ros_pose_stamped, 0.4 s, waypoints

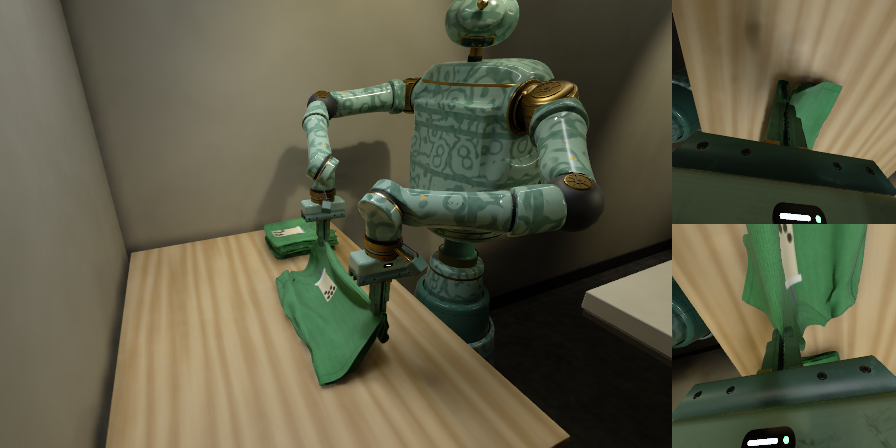R 463 -54 112, 0 0 -100, 100 -7 0, 4. L 501 294 133, 1 0 -100, 100 -7 1, 4. Base. Camera 824 774 560, -40 -82 -40, -90 43 0
right_pose: {position: {x: 0.4632, y: -0.0544, z: 0.1116}, orientation: {x: -0.732, y: -0.681, z: -0.003, w: 0.000}}
right_gripper: {position: 0.0039}
left_pose: {position: {x: 0.5009, y: 0.2942, z: 0.1327}, orientation: {x: 0.732, y: 0.681, z: 0.003, w: 0.004}}
left_gripper: {position: 0.0038}
base: {forward: 0.0000, left: 0.0000, turn_left: 0.000}

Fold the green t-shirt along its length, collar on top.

right_pose: {position: {x: 0.4945, y: -0.0584, z: 0.1516}, orientation: {x: -0.731, y: -0.682, z: 0.001, w: -0.002}}
right_gripper: {position: 0.0000}
left_pose: {position: {x: 0.5323, y: 0.2902, z: 0.1927}, orientation: {x: 0.732, y: 0.681, z: -0.002, w: 0.000}}
left_gripper: {position: 0.0053}
